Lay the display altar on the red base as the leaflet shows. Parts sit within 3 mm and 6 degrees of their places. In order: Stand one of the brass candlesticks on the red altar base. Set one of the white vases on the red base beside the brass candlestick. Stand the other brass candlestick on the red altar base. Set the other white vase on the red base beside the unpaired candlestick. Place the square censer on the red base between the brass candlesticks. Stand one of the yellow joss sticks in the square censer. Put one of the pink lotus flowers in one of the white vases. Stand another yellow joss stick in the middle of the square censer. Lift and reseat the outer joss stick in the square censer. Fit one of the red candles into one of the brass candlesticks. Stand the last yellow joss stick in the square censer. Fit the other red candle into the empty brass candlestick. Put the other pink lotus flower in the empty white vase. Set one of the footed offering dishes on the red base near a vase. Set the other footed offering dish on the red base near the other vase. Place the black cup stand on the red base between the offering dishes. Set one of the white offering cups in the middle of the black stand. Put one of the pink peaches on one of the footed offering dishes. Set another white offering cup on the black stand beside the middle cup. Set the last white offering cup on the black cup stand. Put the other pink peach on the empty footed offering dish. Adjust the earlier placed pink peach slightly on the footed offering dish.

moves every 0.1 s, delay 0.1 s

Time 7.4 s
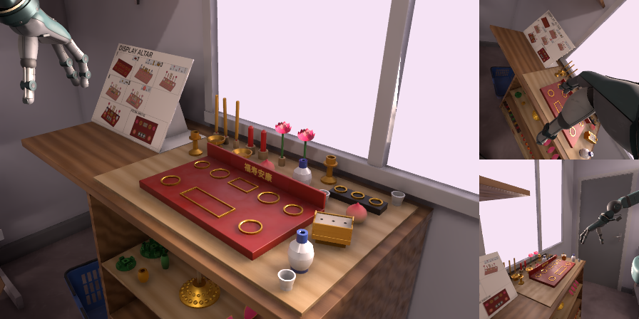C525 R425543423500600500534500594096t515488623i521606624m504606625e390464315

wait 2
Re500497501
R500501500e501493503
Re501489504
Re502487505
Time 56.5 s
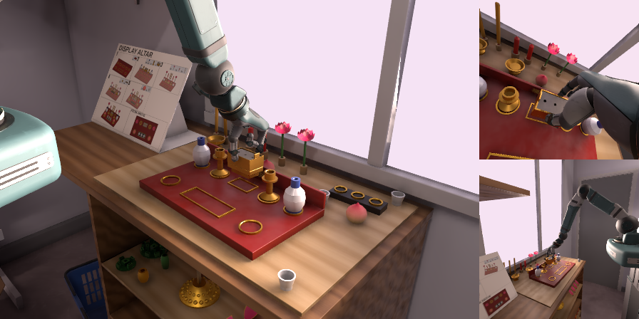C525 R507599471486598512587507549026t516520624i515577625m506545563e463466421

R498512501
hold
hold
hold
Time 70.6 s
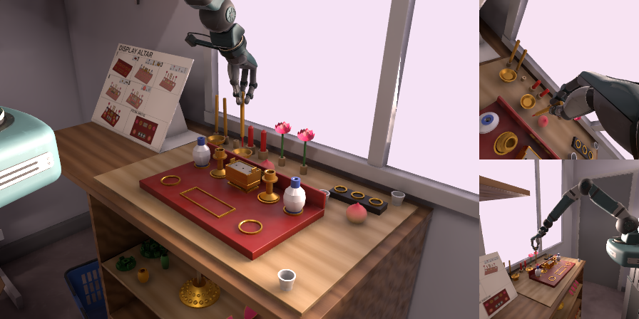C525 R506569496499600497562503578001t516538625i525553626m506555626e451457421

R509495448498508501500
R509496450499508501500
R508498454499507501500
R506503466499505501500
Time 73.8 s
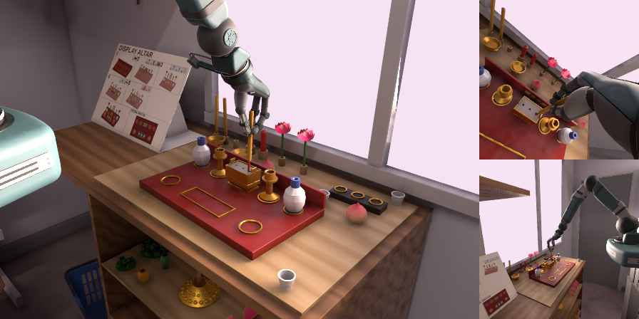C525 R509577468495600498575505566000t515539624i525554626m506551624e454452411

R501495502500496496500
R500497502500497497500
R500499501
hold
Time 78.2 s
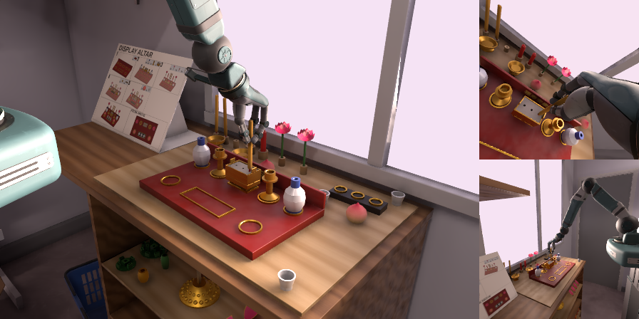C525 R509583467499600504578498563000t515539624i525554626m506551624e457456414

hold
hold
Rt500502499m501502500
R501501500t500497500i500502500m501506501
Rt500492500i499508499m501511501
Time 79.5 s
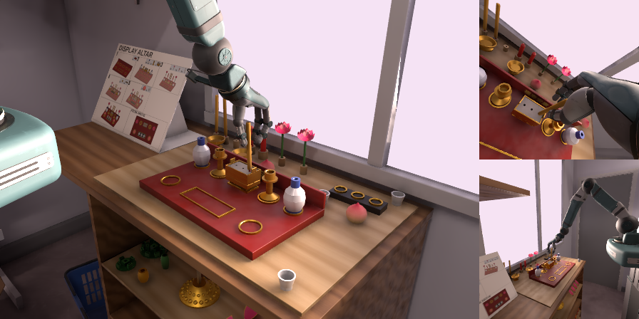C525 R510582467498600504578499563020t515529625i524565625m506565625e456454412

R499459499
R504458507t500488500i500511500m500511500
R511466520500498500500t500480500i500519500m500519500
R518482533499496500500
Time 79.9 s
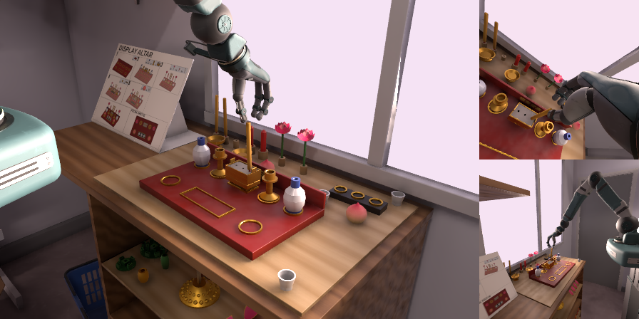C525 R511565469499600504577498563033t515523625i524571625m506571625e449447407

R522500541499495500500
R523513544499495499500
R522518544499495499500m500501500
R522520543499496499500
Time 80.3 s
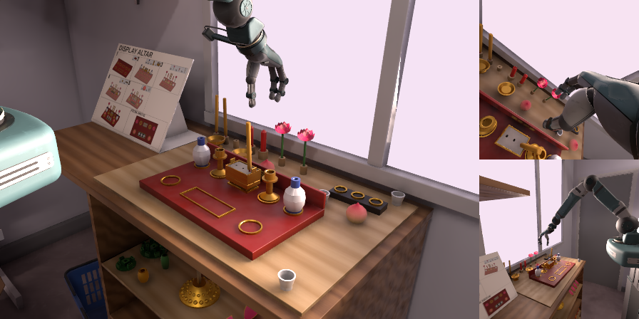C525 R520566487499600502573500569059t515510625i524584625m506583625e456458418

R522523542500496499500
R521526540500497499500
R519528537500497499500
R514527528
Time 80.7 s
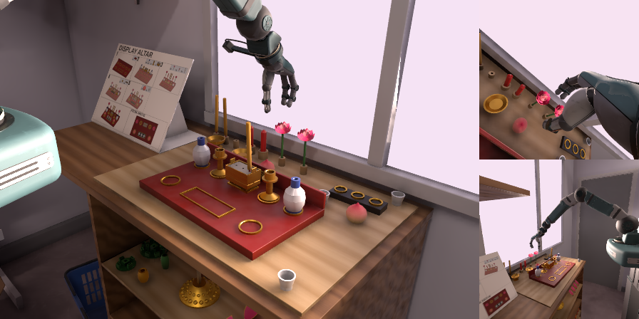C525 R530576505499600500569501573059t515509625i524584625m506584625e464477429

R508524516501499499500
R504516507
R501507502
hold
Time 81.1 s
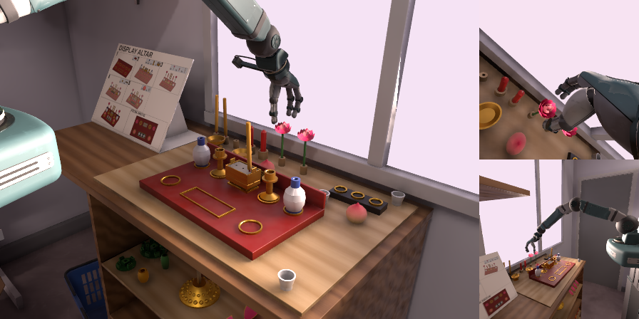C525 R533585511500600500568500574059t515509625i524584625m506584625e466485432

hold
R500500500
R501504501
R502512501
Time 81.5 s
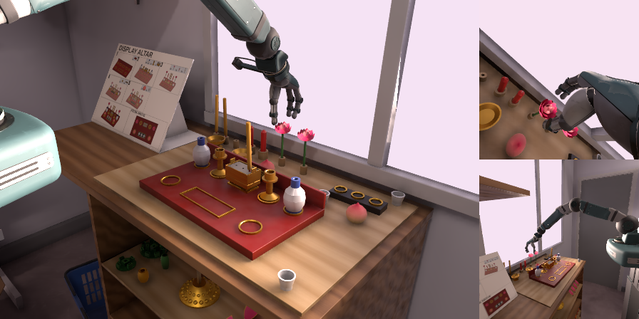C525 R533585511500600501568499574059t515509625i524584625m506584625e466486432

R502517501t500504500i500496500m500496500
R501516501
R500512500t500504500
R500505500
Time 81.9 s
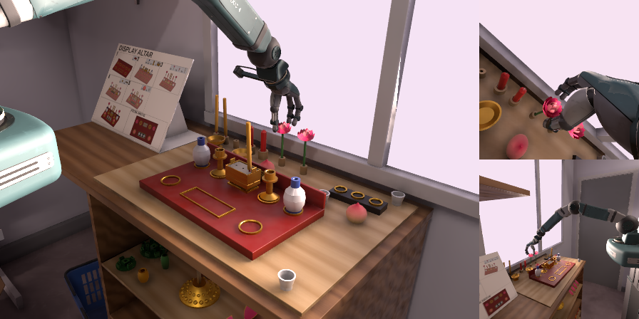C525 R534592512500600500568500574053t515512625i524580625m506580625e467490433

Rt500507499i500496500m500496499
Rt500501500i500499500m500499500
Rt500505500i500497500m500496500
Rt500504500i500495500m500496500
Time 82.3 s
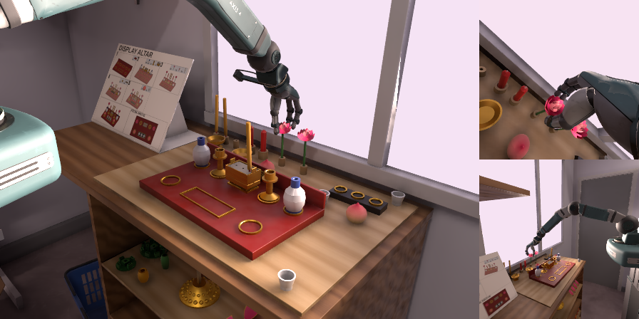C525 R534592512500600500568499574047t515516624i524578625m506578625e467491433

Rm500495500
Rt500504500i500495500m500495500
Rt500499500i500495500m500495500
Rt500501500i499500500m500499500
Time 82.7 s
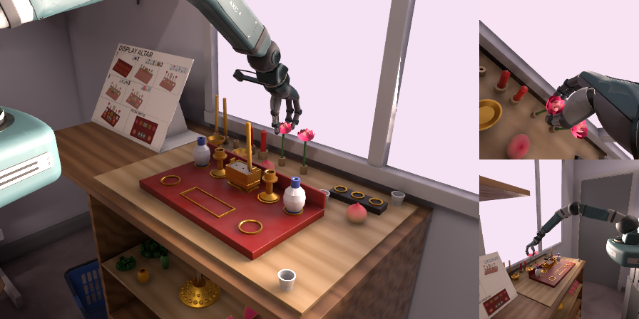C525 R534592512500600500568499574038t515520625i524573625m506573625e467491433

Rt500506499i499500500
Rt501510498i500499499m500499499
R500495500m500497499
R500486500t500507499i500495499m500495499
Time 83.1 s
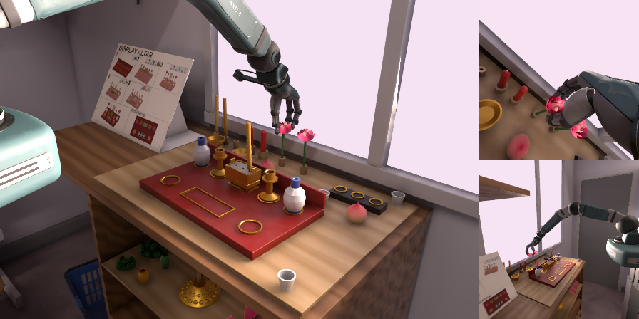C525 R534592512500600500568500574036t515522624i524573625m506573625e467490433

R500481500
R500481500
R500486500
hold
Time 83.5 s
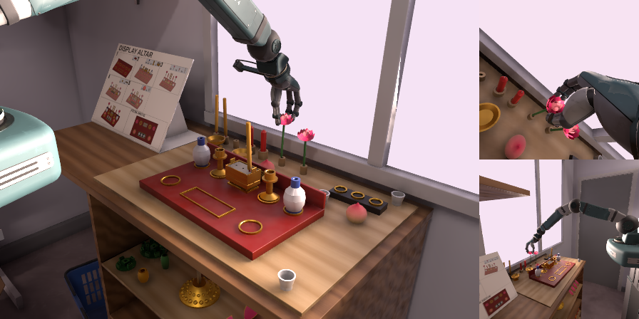C525 R534585512500600501568499574034t515522624i524571625m506571625e466485432

hold
R500500500
hold
R496497499500499500500
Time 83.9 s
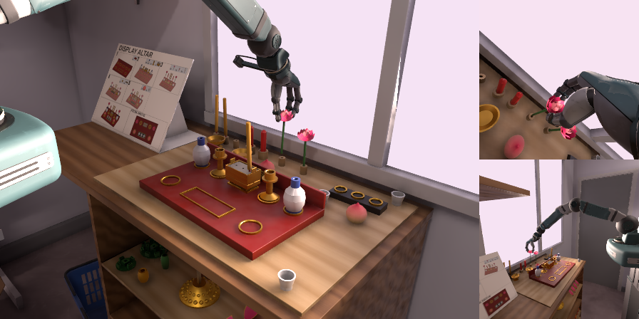C525 R534584512500600500568500574033t515522624i524571625m506571625e466485432

R489491498
R479485495500497500500
R467482493499496500500
R458482491500495500500
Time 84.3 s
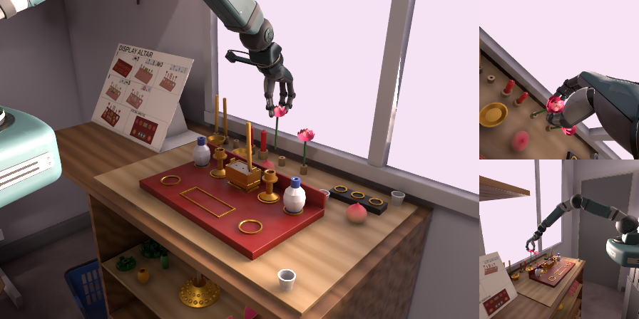C525 R525578510501600500565499576033t515522624i524571625m506571625e461475430

R455482490500494499500
R454483491500494499500
R454484491500494500500
R453484491499493500500
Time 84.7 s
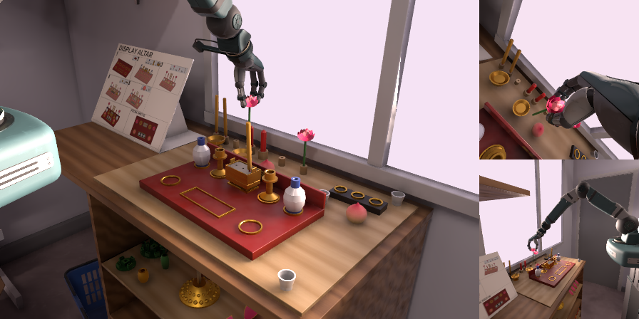C525 R505571505503600501558498582033t515522624i524571625m506571625e451461425

R453485491499493500500
R454486491500493500500
R455488491500493500500
R463494493500494500500
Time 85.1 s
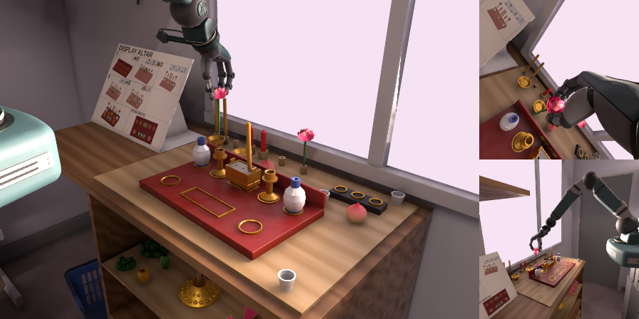C525 R485565501504600501549497587033t515523624i524571625m506571625e440450420

R476501496500496500500
R487505499
hold
hold
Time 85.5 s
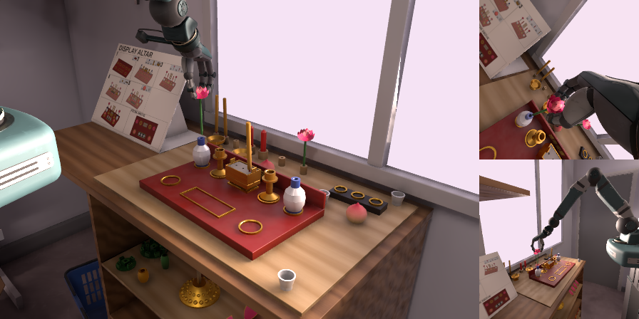C525 R479565500504600501545497589033t515523624i524571625m506571625e438449419

hold
hold
R499503500
R499505500500499500500
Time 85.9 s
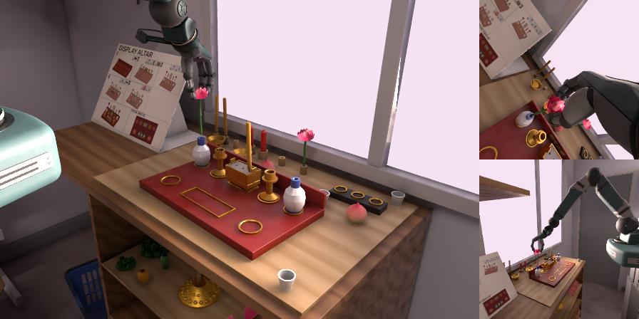C525 R478566500504600501545497589033t515523624i524571625m506571625e438449419

R500506500
R500507501
R500512501499499500500
R499518502499497499500
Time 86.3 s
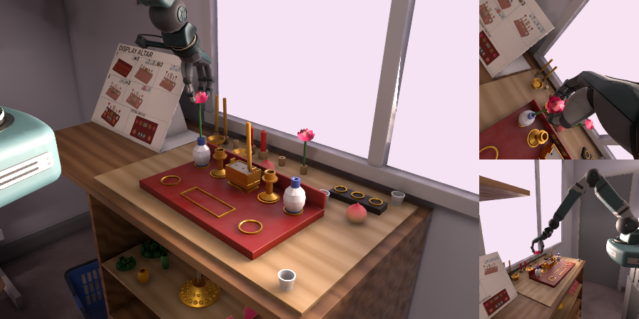C525 R478570500504600500544498590033t515523624i524571625m506571625e439451421

R499521502499497498500
R500520502499497498500
R500514501
R500507500
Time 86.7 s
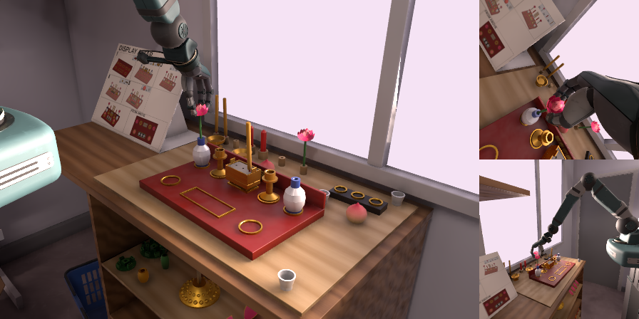C525 R478578501506600499541498591033t515523624i524571625m506571625e441456426

R500502500
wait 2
Rt500504499i500499500m500498499
R500500500t500499500i500500501m500499500
Rt500498500i500502500m500502500
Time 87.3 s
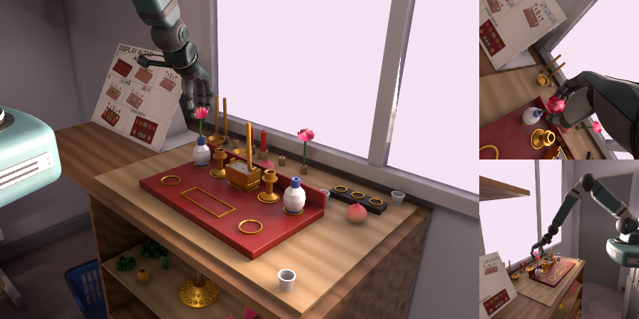C525 R478578501506600499541498591034t515522624i524571625m506571625e441456426

Rt500496500i500504500m500505500
Rt500492500i500508500m500510500
Ri500507500m500508500
hold
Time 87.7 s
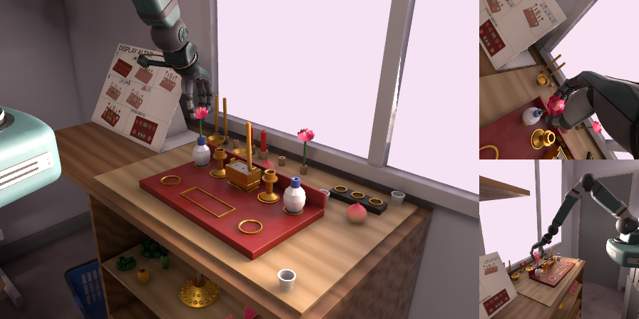C525 R478579501506600499541498591047t515516624i524577625m507579625e441456426

Ri500502500m500501500
hold
hold
R500495500
R500486500
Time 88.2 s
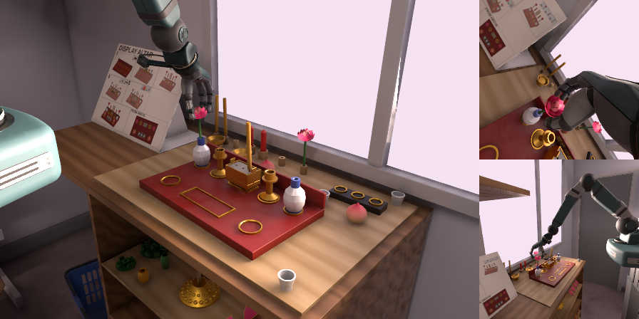C525 R478578501506600499541498591052t515513624i524580625m507581625e441456426

R501476505t500512500i500488500m500488500
R502469514500499500500
R504473526t500507500i500493500m500492500
R506486538501499501500t500504499m500499499
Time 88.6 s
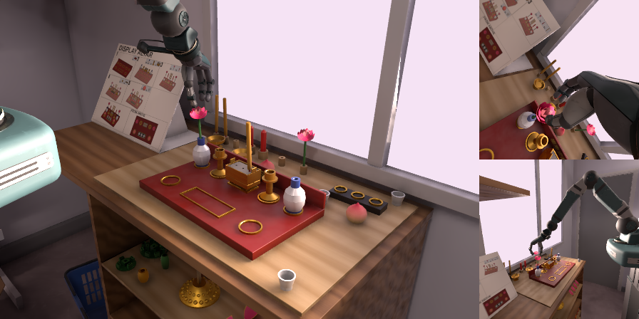C525 R479567505506600500540498592032t515523624i524570625m507571625e439453423

R506498546502499501500t500502500i500498500m500497500
R506505548502499501500t500502500
R507508547502500501500t500500501m500499500
R507510547503500501500t500505499i500496499m500498499
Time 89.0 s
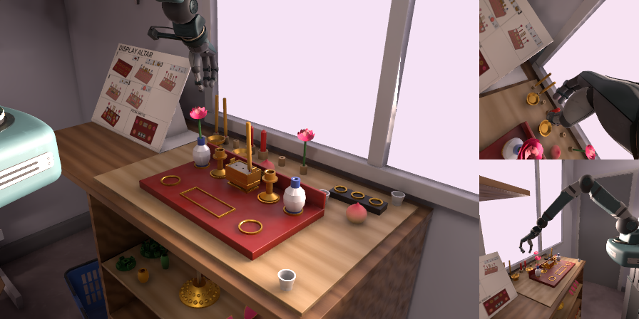C525 R481567525505600501539497592028t515525624i524568625m507568625e441464434

R506512547t500501500i500499500m500499500
R506514547503500501500t500504499i500498500m500497500
R506516545t500499501i500501501m500500501
R506517542503500500500i500501500
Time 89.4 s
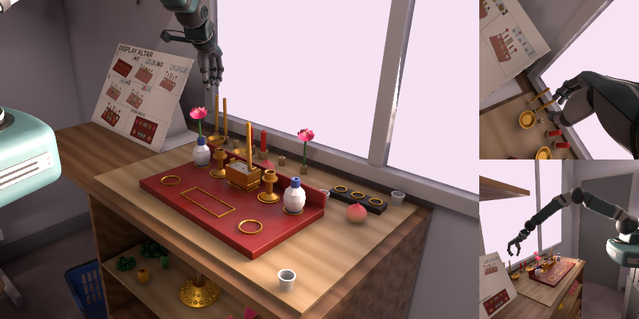C525 R484572545503600504539495592023t515528624i524566625m506566625e444482445

R505517533
R503515521m500501500
R502510511501500500500
R501505504
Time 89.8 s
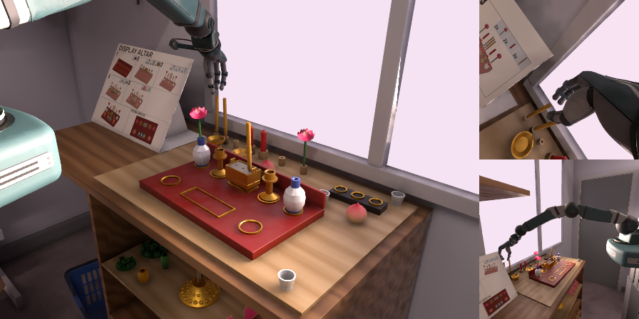C525 R486579558502600506539494592025t515526625i524567625m507567626e445498450

hold
hold
R500499500
hold
R500501500
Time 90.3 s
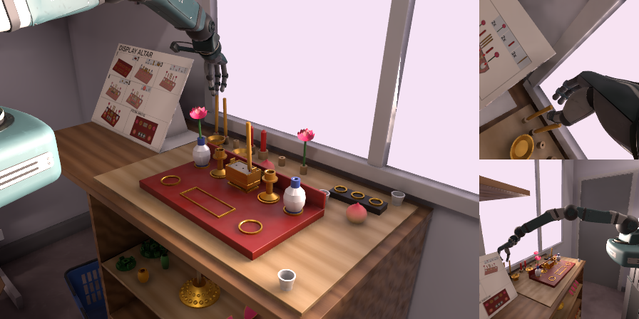C525 R486579558503600506539493592026t515526625i524567625m507567625e445499450

R501510501
R502519502t500504500i500496500m500496500
R501521502t500505499i500499500m500498499
R500518501t500504500i500497500m500496500
